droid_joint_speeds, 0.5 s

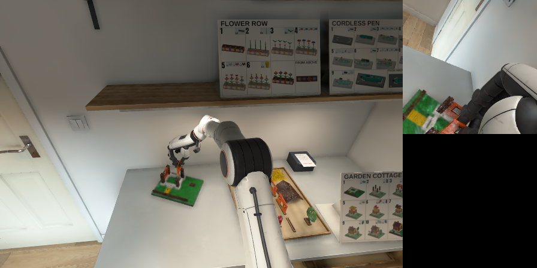R joints -5 45 69 30 62 -105, 772 203 164, 4 7 -100, 39 92 8, 0, tips 21 57 176, 33 74 178, 9 76 177, -15 61 79, -31 59 72. Torso joints 536. Base. Camera 32 149 823, 84 -7 -54, -9 -100 0

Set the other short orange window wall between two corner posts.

[0.00, 0.02, 0.00, -0.01, -0.02, 0.07, 1.00, 0.000, 0.000, 0.000, 0.000, 0.000, 0.000, 0.000, 0.000, 0.000, 0.000, 0.000, 0.000, 0.000, 0.000, 0.000, 0.000, 0.000, 0.000, 0.000]
